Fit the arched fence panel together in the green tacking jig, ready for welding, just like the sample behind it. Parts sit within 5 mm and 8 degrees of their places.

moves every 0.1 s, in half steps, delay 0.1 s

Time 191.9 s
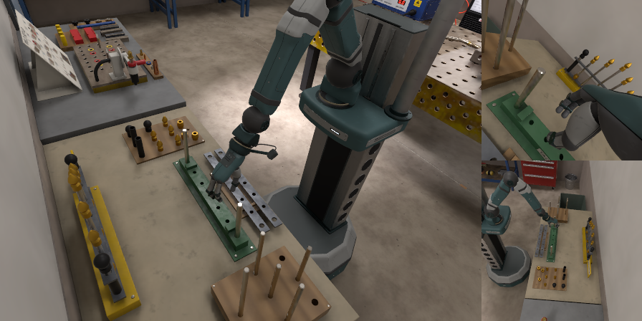C544 R497677405501600499421500439038t515520624i524573625m506574625e550548454

R515548588502512501500
R515552584502512501500
R514560574502510501500
R509562558502508501500
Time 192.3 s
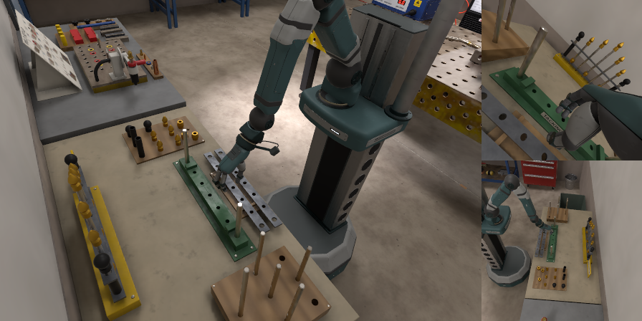C544 R501688423500600499416500446038t515520624i524573625m506574625e543552456

R505554541502506501500
R502536526
R500516512
hold
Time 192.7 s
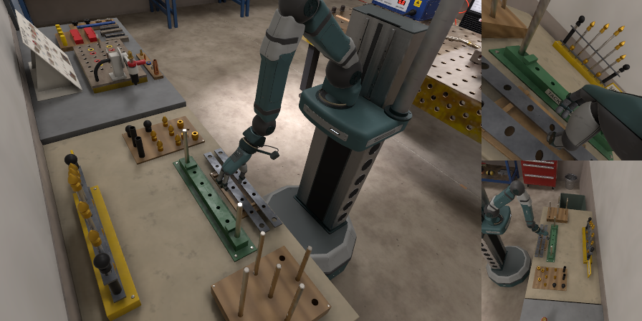C544 R502698430500600500414500449038t515520624i524573625m506574625e536558455

hold
R499508502
R497516501
R496520500
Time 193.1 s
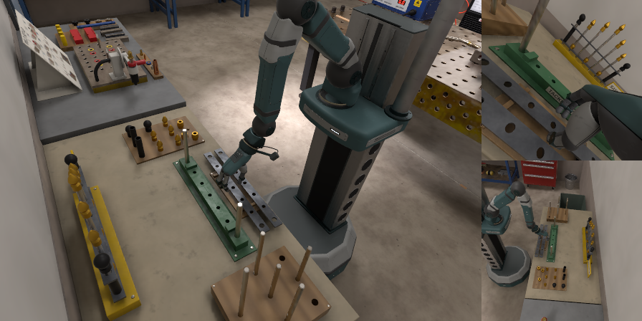C544 R502700430500600500414500449038t515520624i524573625m506574625e535559454

R496520498
R500512500
hold
Rt500500501
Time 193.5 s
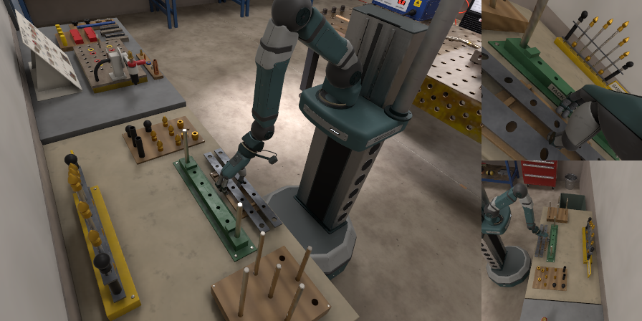C544 R502702430500600500414500449038t515520624i524573625m506574625e533562453

hold
Rt500504501i500495500m500495500
Rt500505500
Rt500506500i500495500m500495500
Rt500501500i500495500m500495500
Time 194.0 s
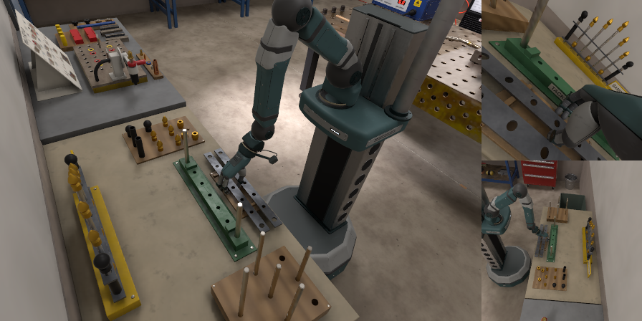C544 R502702430500600500414500449031t515523625i524568625m506569625e533562453

Ri500495500m500495500
Ri500495500m500495500
Ri500499500m500495500
Rt501508498i500497499m500498499
Rt502520495i499493498m500494497
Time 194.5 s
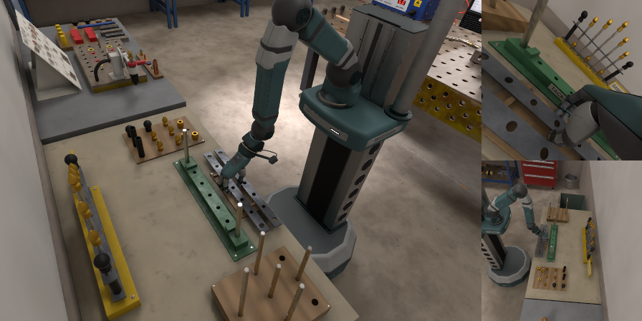C544 R502702430500600500414500449026t515523625i524564625m506565626e533562453

Rt503529491i498487496m500489495
Rt503531490i498486495m500487494
Ri498485495m499486494
R500500500
R502500501
R504500502
R505500503
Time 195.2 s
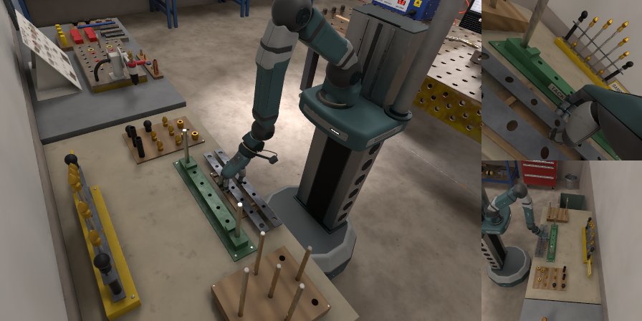C544 R502702430500600500414500449024t515525625i524564625m506564625e533562453

hold
hold
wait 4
R499498502
R499490502
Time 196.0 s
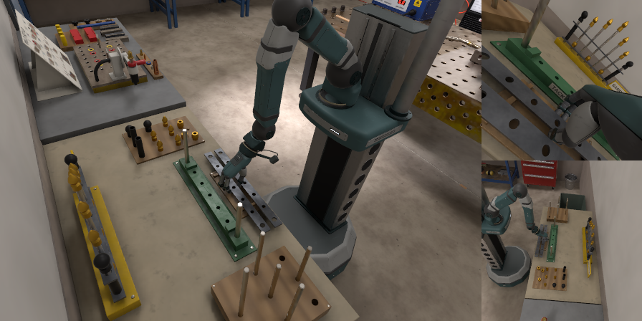C544 R503702431500600500414500449024t515525625i524564625m506564625e533562453

R500476500
R498448499
R496424498
R493404496
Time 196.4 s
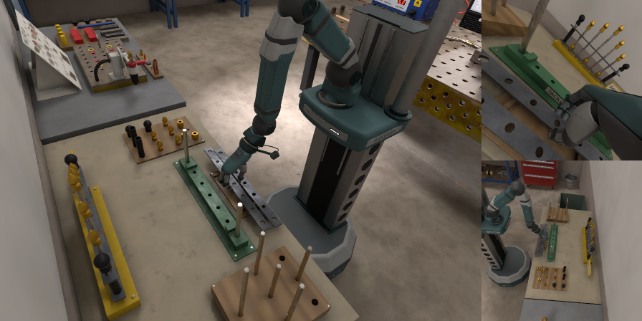C544 R502693431500600500414500449024t515525625i524564625m506564625e540554457

R488394493
R483392489
R476394485
R468398480
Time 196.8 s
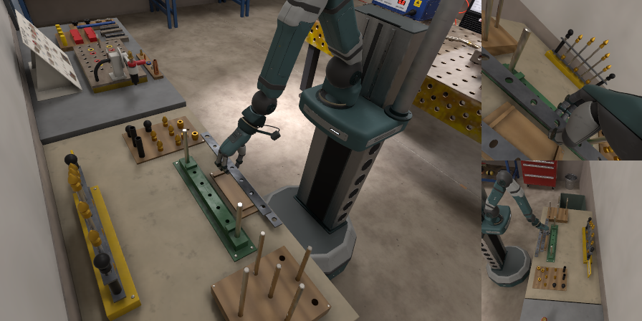C544 R499671428500600500414500449024t515525625i524564625m506564625e557540467

R461406476
R455422473
R452440471
R454468472
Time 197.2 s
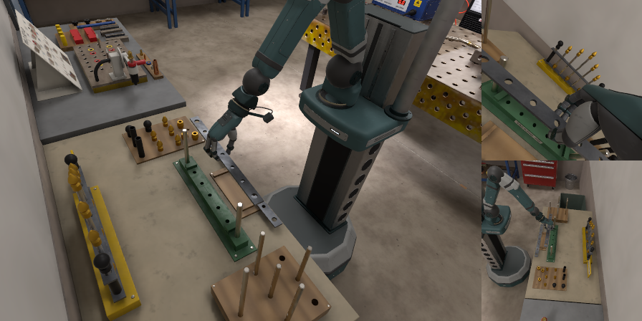C544 R490655423500600500414500449024t515525625i524564625m506564625e563537471

R459492475
R473506483
R485508490
R495504497
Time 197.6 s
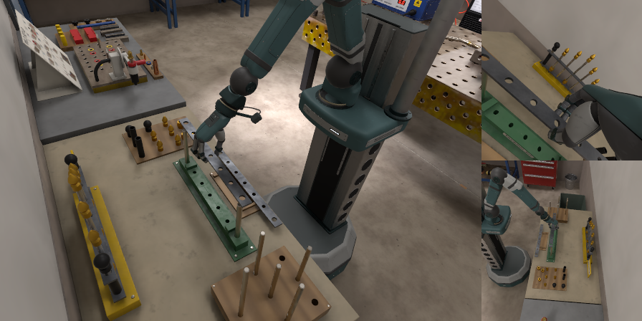C544 R483655419500600501414500449024t515525625i524564625m506564625e559539468

R498498499
hold
R500496500
hold
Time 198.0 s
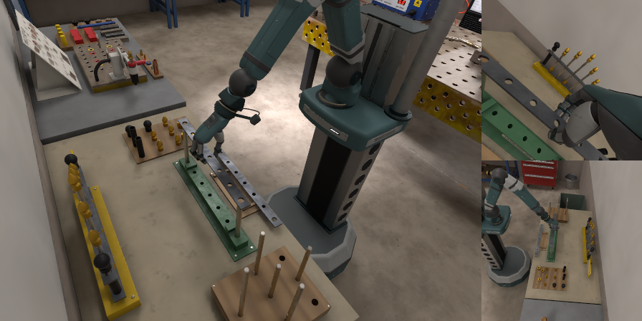C544 R483656419500600500414500449024t515525625i524564625m506564625e559539468

R498500499
R498504499
R498506499
R498506499
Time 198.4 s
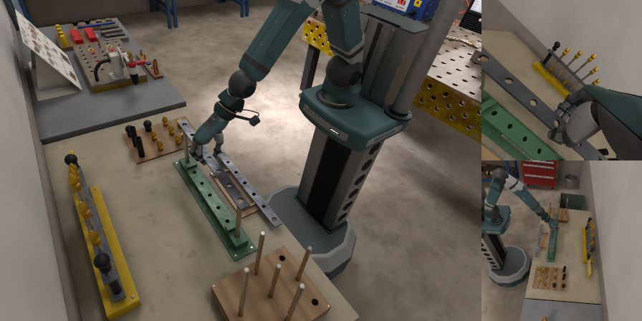C544 R483657419500600500414500449024t515525625i524564625m506564625e557540467

R500508500
R500512500
R500516500
R500516500
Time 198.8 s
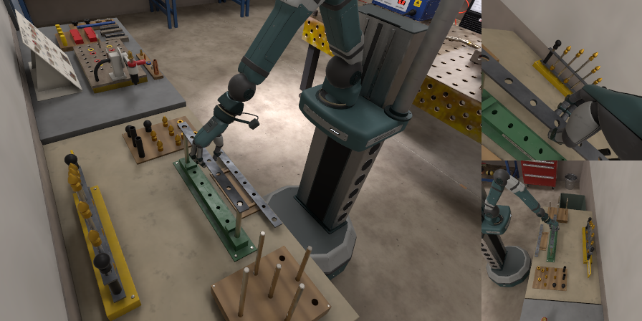C544 R482661418500600500414500449024t515525625i524564625m506564625e555541466

R502514501
R502514501
R500516500
R500514500
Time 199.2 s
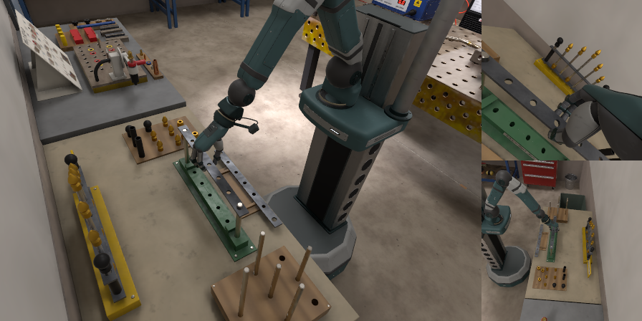C544 R483664418500600500414500449024t515525625i524564625m506564625e553543464

R500506500
hold
hold
hold
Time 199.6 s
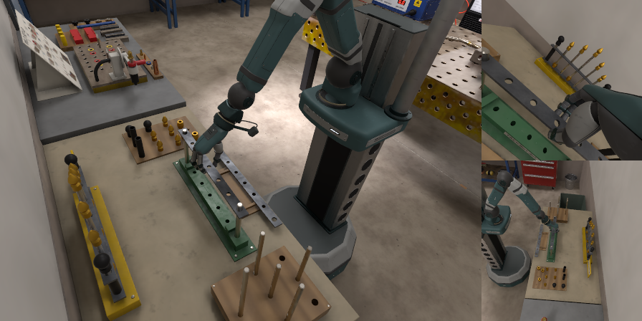C544 R483665418500600500414500449024t515525625i524564625m506564625e552543464

hold
R502512501
R502528501
R500548500
R500560500
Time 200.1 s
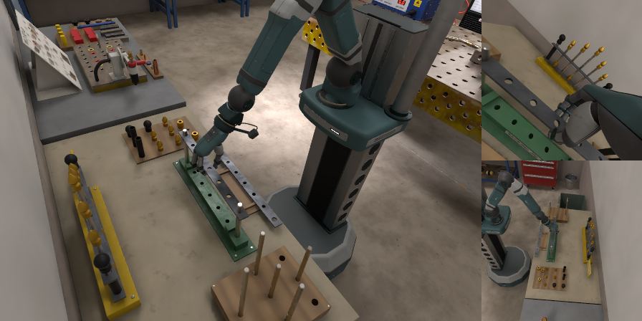C544 R483670418500600500414500449024t515525625i524564625m506564625e548546462

R500566500
R500566500
R502560501
R502552501
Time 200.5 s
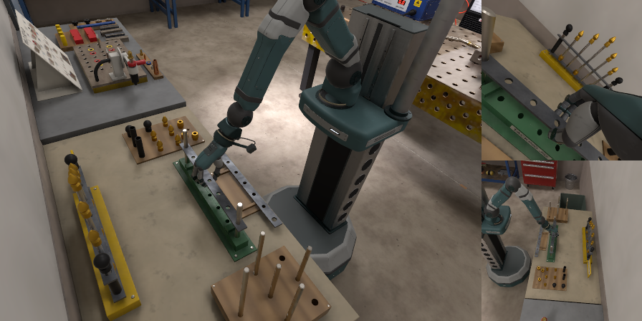C544 R482684418500600500414500449024t515525625i524564625m506564625e539554456

R500540500500500500500
R500530500
R502518501
R502508501
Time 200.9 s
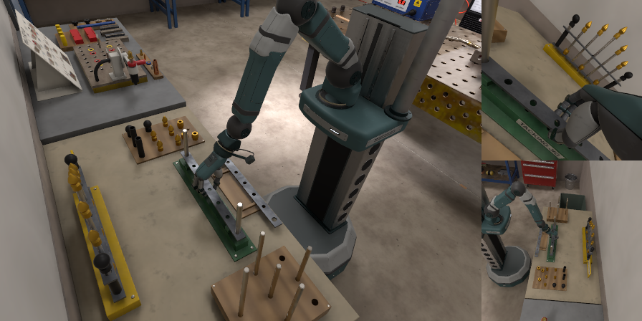C544 R483693418500600500414500449024t515525625i524564625m506564625e535560454

R500502500
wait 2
R502500501t501523493i498488496m500490496
Rt500508499i499496499m500496499
Rt500499500i500501500m500501500
Rt500497500i500503500m500503500
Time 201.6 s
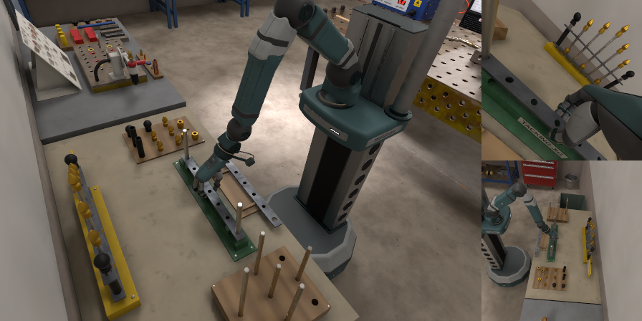C544 R483694418500600500414500449025t515524625i524564625m506565626e535560454

Rt500495500i500505500m500505500
Rt500492499i500511499m500511499
Rt501495500i500509500m500509500
Rt501498500i500506500m500505500
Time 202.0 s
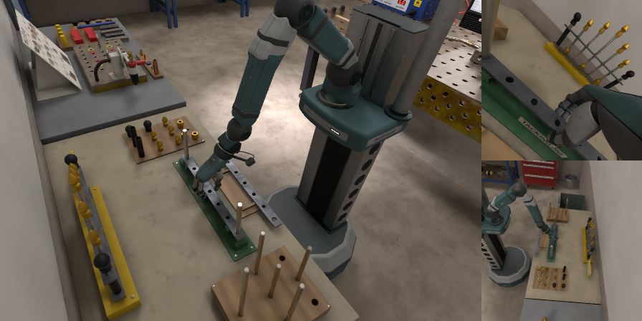C544 R483694418500600500414500449039t515518624i524572625m506573625e535560454

R498498499i500501500
R495478504t500501500
R488456509500504500500
R472440521500508500500
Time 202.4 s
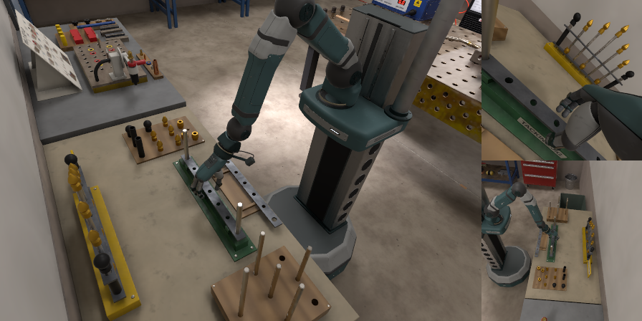C544 R482689419500600500414500450043t515518625i524575625m506575625e537557456

R453438536500512500500
R431452551500516500500
R417470564500520500500
R408484571500522500500
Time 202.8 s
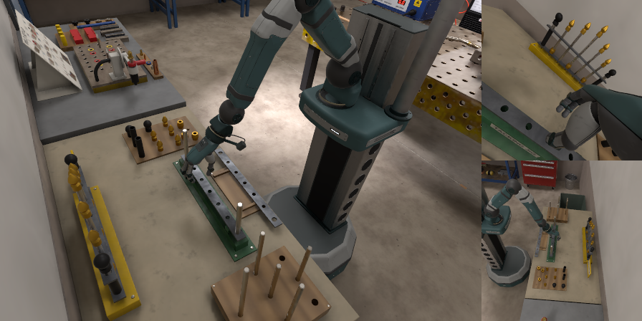C544 R469679429500600500408500460043t515518625i524575625m506575625e537553463

R406490571500520500500
R407492574500520500500
R406492576500518500500
R407492574502518501500
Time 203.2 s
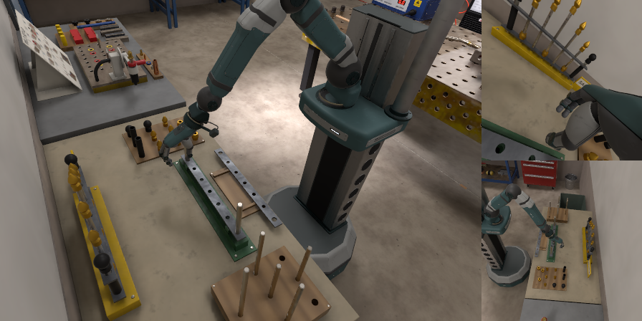C544 R451678442501600500404501472043t515518625i524575625m506575625e530557470

R407492574501516503500
R407492574501516503500
R407494574499516502500
R410498572500514500500
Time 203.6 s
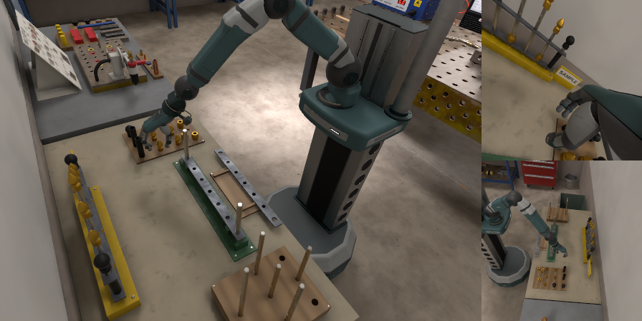C544 R432676457500600500401500484043t515518625i524575625m506575625e523565476

R418504566500512500500
R434508553501510503500
R454510538501506503500
R475506520501504503500
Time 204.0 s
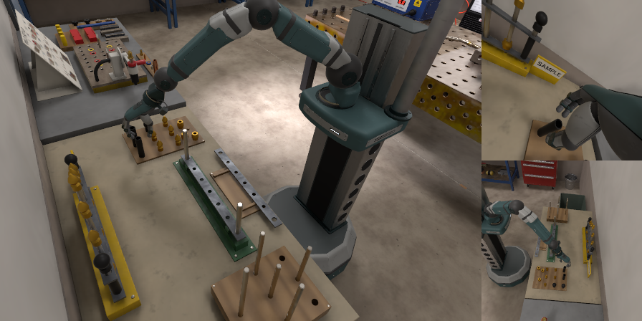C544 R416677469501600500400501492043t515518625i524575625m506575625e516575481

hold
hold
R502500501500500500500
hold
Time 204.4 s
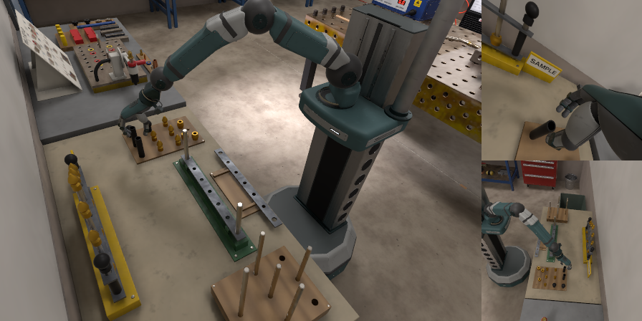C544 R414678471500600500400500493043t515518625i524575625m506575625e515575481

R500502500t500505500i500496500m500495500
R500512500
R500526500t500505500i500496500m500495500
R500544500t500505500i500496500m500495500
R500556500t500505500i500496500m500495500
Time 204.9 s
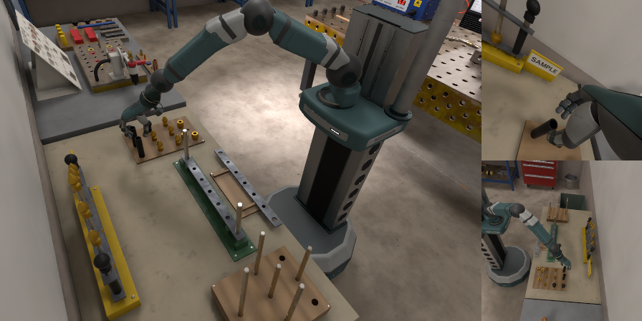C544 R414681471500600500400500493033t515522625i524571625m506570625e514578481

R501552498t500505500i500496500m501495500
R501536498t500505500i500496500m501495500
R500518500t500505500i500496500m500495500
Rt500505500i500496500m500495500
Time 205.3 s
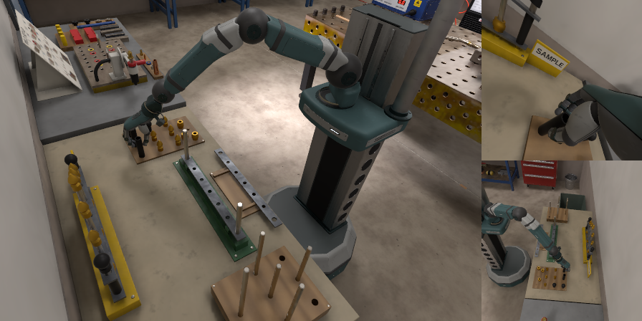C544 R414691471500600500400500493021t516529625i524566625m507563626e511584481

Rt499500500i500496501m500494500
Ri500496500m500500499
Ri500495500
Rt500501499i500494499m500501499
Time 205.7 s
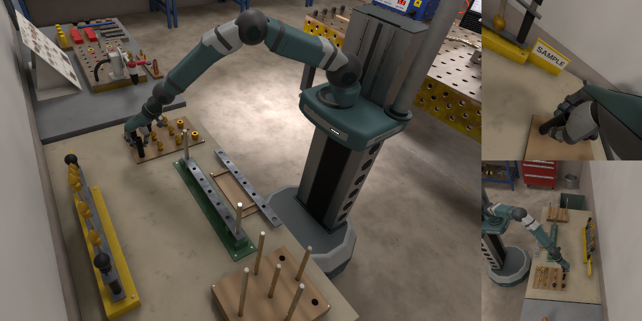C544 R414691471500600500400500493019t515528625i524562626m507561626e511584481

Rt500505499i500498500m500498500
Rt501510498i499498499m500495499
Rt501514497i499497498m499494498
R500496500t501511497
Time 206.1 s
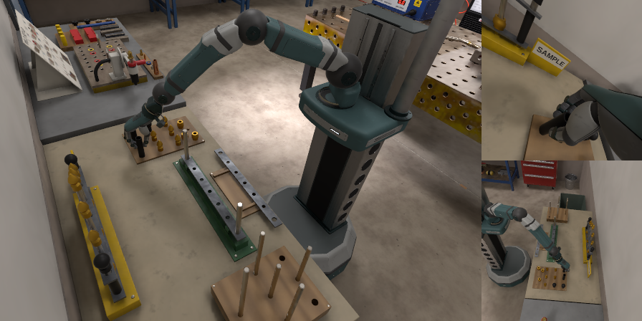C544 R414691471500600500400500493016t515530625i524561626m507561625e511584481

R500478500t501508498m500496499
R504454497i499496499
R514432487500498500500m500495498
R526420473500494500500
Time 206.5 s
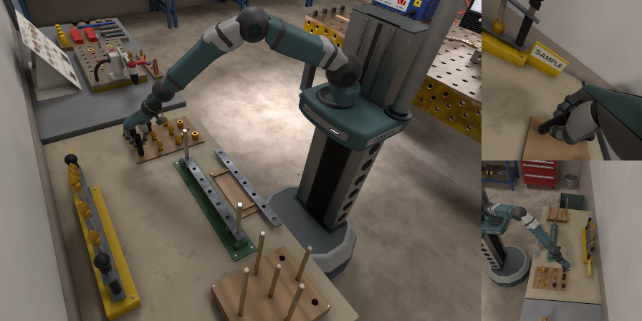C544 R415685470500600500400500493016t516530624i524561625m507561626e514577481

R545428456500492500500t500509498i499495499
R561442443500490500500t500510497i499494498m500494497
R569456433501486498500
R572462428501486498500m500494498
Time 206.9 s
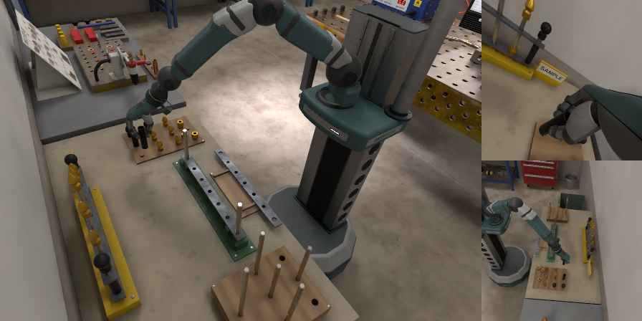C544 R425671460499600500401499487015t516530624i524560625m506561625e524563477

R574468424499486497500t500511497m500495498
R576470425500484500500i499496499
R577472423500484500500
R577472423499484497500
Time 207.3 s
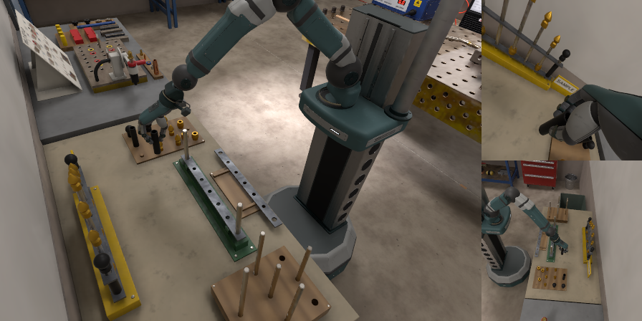C544 R440664445499600500403499475015t515530624i524560625m507561625e534553472

R577474423499482497500
R577474423501482498500
R575472423500482500500
R575472423500480500500
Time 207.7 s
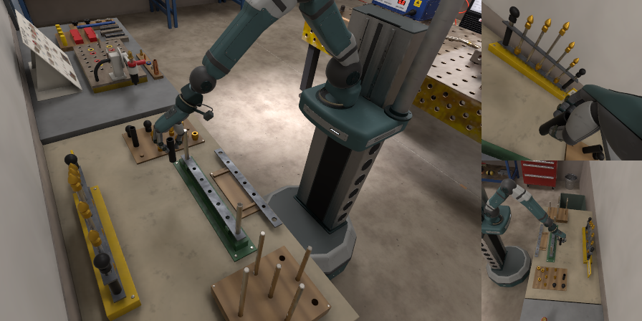C544 R456659430500600500407500463015t515530624i524561625m507561625e544547468

R578472422501480498500
R578472422499480497500
R578472422499480497500
R578472422500480500500
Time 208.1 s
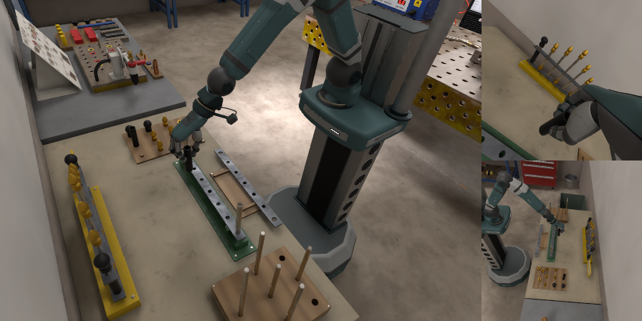C544 R472653415500600500413500450015t515530624i524561625m507561625e554542465

R578472422500478500500
R578472422500478500500
R578472422499478497500
R579474423499478497500
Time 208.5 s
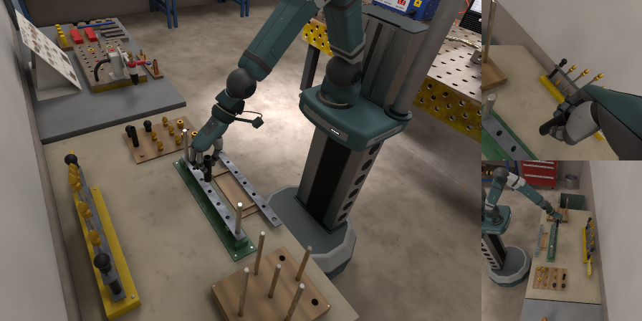C544 R487647399500600500423500437015t515530624i524561625m507561625e562539463

R577478423498478499500
R572484428498480499500
R560492442500484500500
R544498458500488500500
